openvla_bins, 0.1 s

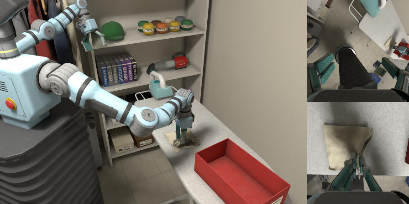R 131 172 1069, 1 84 55, 35 51 -79, 7. L -307 -294 1258, 31 90 30, 79 -7 -61, 120. Camera 1624, -3 -86 -52

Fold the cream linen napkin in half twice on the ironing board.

129 133 130 127 128 127 30 128 128 128 128 128 128 255
